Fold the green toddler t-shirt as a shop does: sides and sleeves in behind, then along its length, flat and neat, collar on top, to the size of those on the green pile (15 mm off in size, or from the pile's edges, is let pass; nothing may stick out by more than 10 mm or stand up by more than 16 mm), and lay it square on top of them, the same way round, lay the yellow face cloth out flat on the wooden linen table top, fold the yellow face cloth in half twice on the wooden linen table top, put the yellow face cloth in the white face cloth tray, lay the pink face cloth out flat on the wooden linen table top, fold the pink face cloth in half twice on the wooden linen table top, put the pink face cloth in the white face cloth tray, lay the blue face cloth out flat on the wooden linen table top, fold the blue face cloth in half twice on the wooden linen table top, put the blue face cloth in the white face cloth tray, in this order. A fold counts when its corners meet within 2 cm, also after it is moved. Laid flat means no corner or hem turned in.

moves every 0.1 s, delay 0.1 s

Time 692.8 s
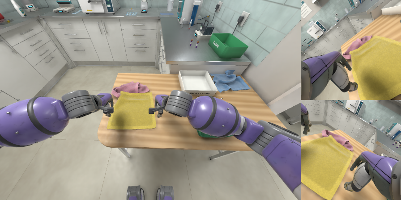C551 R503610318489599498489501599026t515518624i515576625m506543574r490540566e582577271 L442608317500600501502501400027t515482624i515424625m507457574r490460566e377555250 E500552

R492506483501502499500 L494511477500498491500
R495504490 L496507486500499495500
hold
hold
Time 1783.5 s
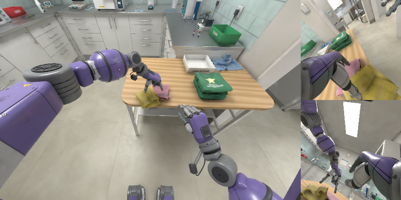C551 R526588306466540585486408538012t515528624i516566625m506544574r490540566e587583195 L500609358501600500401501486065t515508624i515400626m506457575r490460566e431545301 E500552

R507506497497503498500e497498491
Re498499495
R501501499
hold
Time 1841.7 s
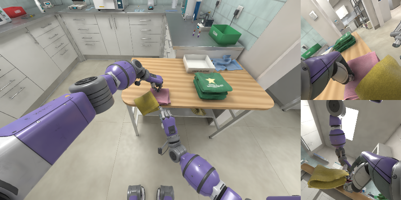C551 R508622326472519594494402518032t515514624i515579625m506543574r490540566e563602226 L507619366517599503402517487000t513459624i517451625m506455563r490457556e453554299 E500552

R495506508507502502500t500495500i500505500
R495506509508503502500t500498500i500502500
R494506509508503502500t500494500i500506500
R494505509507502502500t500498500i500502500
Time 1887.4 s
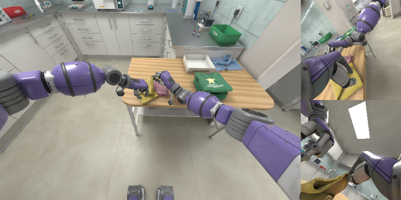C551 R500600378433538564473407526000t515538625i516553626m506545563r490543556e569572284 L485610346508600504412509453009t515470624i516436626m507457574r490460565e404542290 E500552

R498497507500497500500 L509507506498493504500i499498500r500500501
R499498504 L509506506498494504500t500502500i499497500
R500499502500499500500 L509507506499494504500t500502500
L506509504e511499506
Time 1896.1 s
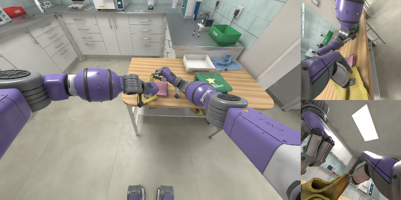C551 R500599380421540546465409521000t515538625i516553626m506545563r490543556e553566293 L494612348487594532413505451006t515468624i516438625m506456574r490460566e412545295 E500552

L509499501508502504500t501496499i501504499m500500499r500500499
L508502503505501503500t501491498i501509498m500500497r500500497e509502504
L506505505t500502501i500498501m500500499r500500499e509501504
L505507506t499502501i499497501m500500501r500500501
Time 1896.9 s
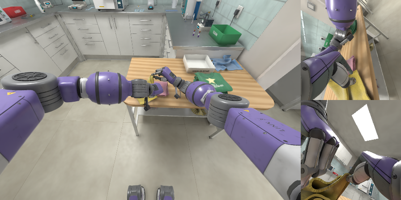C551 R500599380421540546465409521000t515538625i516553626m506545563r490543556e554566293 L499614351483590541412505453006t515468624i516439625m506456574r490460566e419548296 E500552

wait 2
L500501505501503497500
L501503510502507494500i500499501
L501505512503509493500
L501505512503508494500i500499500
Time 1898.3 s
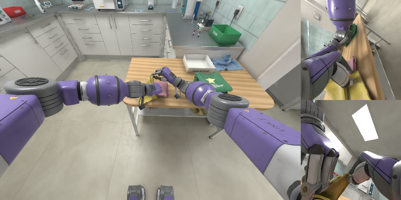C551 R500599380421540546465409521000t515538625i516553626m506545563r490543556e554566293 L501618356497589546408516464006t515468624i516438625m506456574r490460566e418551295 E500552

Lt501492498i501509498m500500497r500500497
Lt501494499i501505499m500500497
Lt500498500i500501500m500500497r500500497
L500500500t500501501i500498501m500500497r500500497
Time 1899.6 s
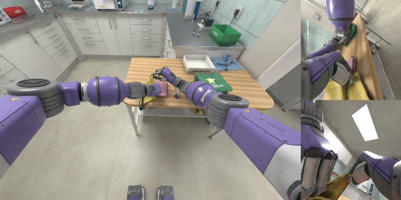C551 R500599380421540546465409521000t515538625i516553626m506545563r490543556e554566293 L501619356497589546408516464000t515464623i516442625m507456571r490460563e418552295 E500552

hold
L500501500t501500500i500501500
Lt501500500m500500501
Lt500501500r500500501
L501501501i500499500m500500501
L502502501m500500501r500500502
Li500501500
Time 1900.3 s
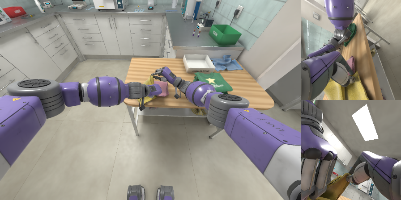C551 R500599380421540546465409521000t515538625i516553626m506545563r490543556e554566293 L501620356497589546408516464000t515464624i516442626m507456573r490459565e418552295 E500552

L502501501
L502500501t501496499i501506498r500500499
L502501501t502491498i502509497m500500497r500500497
L502501500t502489497i502510496
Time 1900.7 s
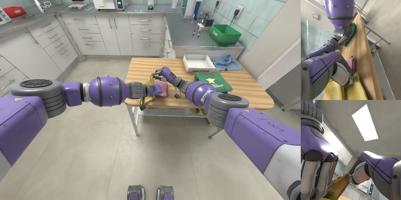C551 R500599380421540546465409521000t515538625i516553626m506545563r490543556e554566293 L502620357497589546408516464000t514465624i516444625m507456574r490459566e419553295 E500552

L502501500m500500497r500500497
L502501501m500500497r500500497
Lm500500497r500500497
Lm500500497r500500497
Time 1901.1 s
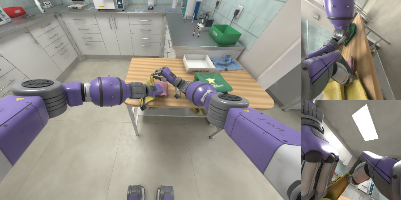C551 R500599380421540546465409521000t515538625i516553626m506545563r490543556e554566293 L502620357497589546408516464000t515459623i518450623m507456570r490459562e420553295 E500552

L500501500t501494498m500500497r500500497
Lm500500497
L500502500m500500497r500499497
Lm500500497
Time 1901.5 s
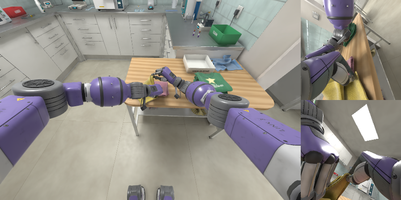C551 R500599380421540546465409521000t515538625i516553626m506545563r490543556e554566293 L502621357497589546408516464000t515459623i518450623m507456566r490459559e420553295 E500552

Lm500499498
Lr500499499
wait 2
R499501501500501500500 L500497501r500499500
R498501503500502500500 L500494501
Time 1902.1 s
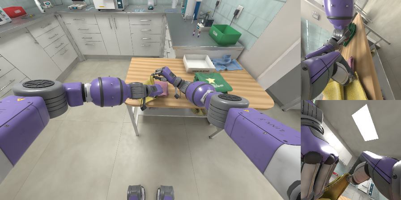C551 R500599380421540546465409521000t515538625i516553626m506545563r490543556e554566293 L502621357497589546408516464000t514459623i518449623m507455563r490457556e420553295 E500552

R498500504500503500500 L500492500
R498500504500503500500 L500492499
R499500503500503500500 L499491498498496499500t501496499i500502499m500500502r500501502
R498501503500503500500 L498492496495492498500t501502500i499497501m500503504r500503506
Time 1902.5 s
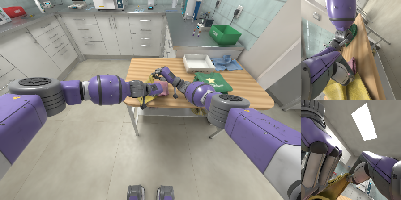C551 R499599381423541549466409522000t515538625i516553626m506545563r490543556e554566293 L502618356497589545408516464000t515459623i517449623m507455563r490457556e419552295 E500552

R498501503500503500500 L497493494494490497500t501505501i499494502m500501509r500501507
R497501503500503500500 L496493493494489498500t501506502i499493502r500501506
R497500503500503499500 L495493493493489498500i499495501m499499505r500501505
R498500504500503499500 L496492493493489497500t500503500i499497500
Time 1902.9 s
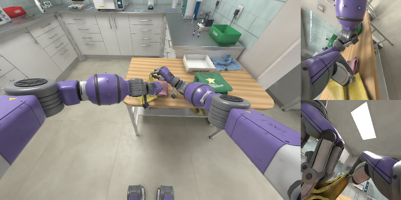C551 R498599383425541553467409524000t515538625i516553626m506545563r490543556e555566292 L501614353494593536416515448002t515465625i516441625m507456572r490459564e417552295 E500552

R499500504500503500500 L496493494493489497500t500502500m500500502
R498500504500503500500 L497493494494490498500i500498500
R498500503500503500500 L496493494494490498500t500502500
R498500503500503500500 L497493494494489498500i500498500
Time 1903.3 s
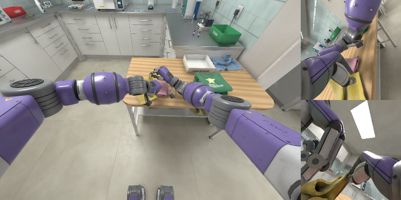C551 R497599384428541555467409525000t515538625i516553626m506545563r490543556e555567292 L499612351493596527424513436004t515467624i516440625m506456574r490460566e416552294 E500552

R498501503501503500500 L497497496496488497500e500501500
R498500503500503500500 L499499498498486497500t500501500
R499500502500502500500 L499500499500485497500i500499500
L499499499500485496500t500501500i500498500
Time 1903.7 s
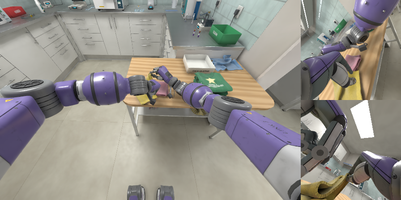C551 R497599385430541559468409526000t515538625i516553626m506545563r490543556e556567292 L498610349493597521440513421006t515468624i516439625m507456574r490460566e417553294 E500552

L499500499500486496500
L499500499500486497500t500501500
L500501499500485497500t500501500i499499500
L499500500500485497500t500501500
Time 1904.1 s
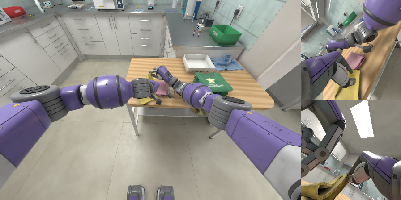C551 R497599385430541559469409526000t515538625i516553626m506545563r490543556e556567292 L498610348494598520455515412008t515469624i516437625m507456574r490460566e418557293 E500552

L499501499500486497500
L499500499500486497500t500501500i500499500e508505500
L499500499500485496500
L499500499500485496500t500501500i500498500
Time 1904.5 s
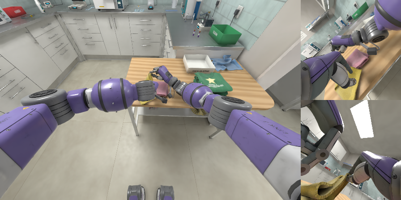C551 R497599386430541559469409526000t515538625i516553626m506545563r490543556e555567292 L497610348495598518478517404009t515470624i515436625m507456574r490460566e422561293 E500552

R500501500 L499501499500485497500t500501500
L499500500500485497500t500501500
L499500499500485497500t500501500
L499500499500486497500t500501500i500499500e510504501
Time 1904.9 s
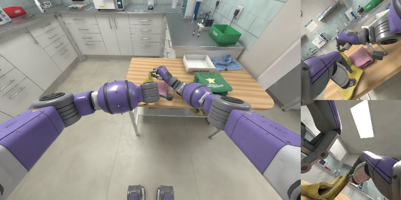C551 R497599385430541559468409526000t515538625i516553626m506545563r490543556e555567292 L497611348496598517497517401011t515471624i515435625m507456574r490460566e425563292 E500552

L499500499500486497500
L499500499500486497500
L499500499500491498500
L500500500
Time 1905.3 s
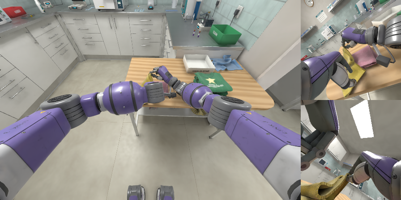C551 R497599385430541559469409526000t515538625i516553626m506545563r490543556e555567292 L497611347497599516517516403012t515472624i515434625m507456574r490460566e429565292 E500552

hold
L500500500500500500500
L500501500
L500505502500499500500
L500509505
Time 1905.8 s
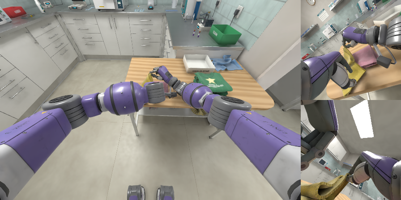C551 R497599385430541559469409526000t515538625i516553626m506545563r490543556e555567292 L496611347497599516518516403012t515472624i515434625m507456574r490460566e430566292 E500552

L500511506500499500500
L500512506500499500500
L501512506500498500500
L501511505
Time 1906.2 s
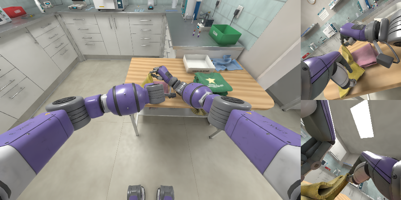C551 R497599385430541559469409526000t515538625i516553626m506545563r490543556e555567292 L497616350497599516520516403012t515472624i515434625m507456574r490460566e432568291 E500552

L500509503
L500507501
L500506500
L500506500
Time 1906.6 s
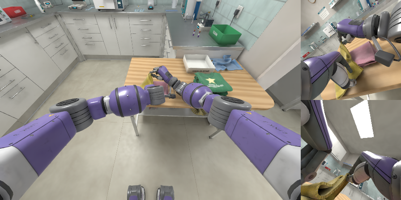C551 R497599385430541559469409526000t515538625i516553626m506545563r490543556e555567292 L497619351497599516521516404012t515472624i515434625m507456574r490460566e433569291 E500552

L500506500
L500505500e500499501
L500503500
hold
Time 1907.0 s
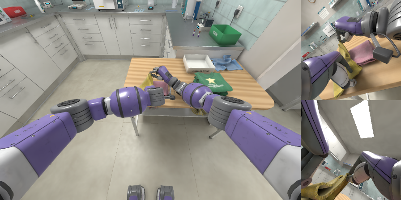C551 R497599385430541559469409526000t515538625i516553626m506545563r490543556e555567292 L497621351496599516520517404012t515472624i515434625m507456574r490460566e433569291 E500552

hold
hold
L500501500i499500501
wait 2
L500502500
hold
Li500500499
hold
Lt501501500
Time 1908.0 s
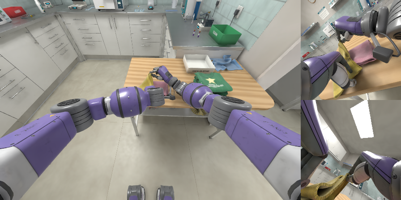C551 R497599385430541559469409526000t515538625i516553626m506545563r490543556e555567292 L497621351497599516521517404012t515472624i515434626m507456574r490460566e433569291 E500552

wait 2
Lt500499500i500501500
L500502499t501495499i501505499m500500499r500500499
L500502498t501491498i501509498m500500497r500500497
L500502498t501490498i502510498
L501501497i501508498m500500497r500500497
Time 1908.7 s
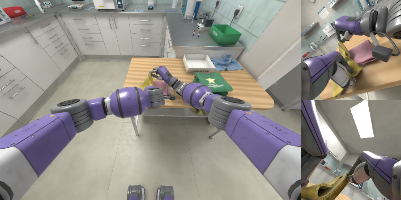C551 R497599385430541559469409526000t515538625i516553626m506545563r490543556e555567292 L497622351497599516521517404002t516464622i516440624m507456572r490460564e433569291 E500552

L501502497t500495499i501506498m500500497r500500497
Lt500496499i500505498m500500497r500500497
L500502498m500500497r500500497
L501502498i501505499m500500497r500499497
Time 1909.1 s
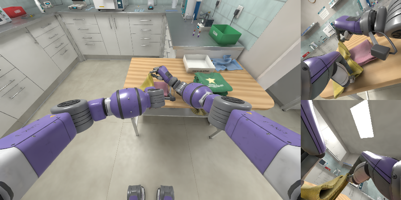C551 R497599385430541559469409526000t515538625i516553626m506545563r490543556e555567292 L497622350497599516521517404000t516461622i516443623m507456569r490460560e433570291 E500552

L501502497t500497499m500500497
Lm500500497r500499498
L500503497t500496499m500500497r500499498
hold
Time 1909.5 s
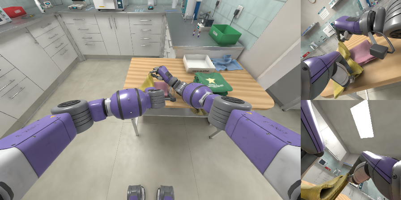C551 R497599385430541559469409526000t515538625i516553626m506545563r490543556e555567292 L497622349497599516521517404000t516461622i516443624m507456565r490459557e433570290 E500552

L500502497i501506498m500499498r500499499
L500502498499500500500r500499499
hold
hold
hold
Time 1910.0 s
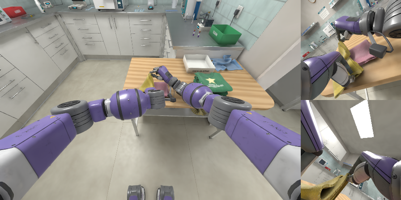C551 R497599385430541559469409526000t515538625i516553626m506545563r490543556e555567292 L497622348497599516521517404000t516460622i517443624m507455563r490457556e433570290 E500552

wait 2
L500499500501501500500
L500499499502501501500
L500498499503501501500
L500497499503501501500t500496499
L500497499506501501500
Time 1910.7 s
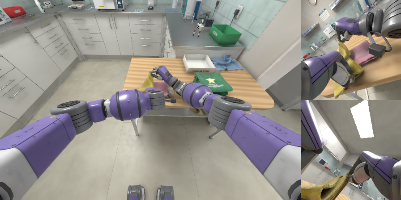C551 R497599385430541559469409526000t515538625i516553626m506545563r490543556e555567292 L497621348496598519520519404000t516460622i517443624m507455562r490457556e433570290 E500552

L501498498509501502500
L501498498511500502500
L501498498511500502500
L501499498511500502500
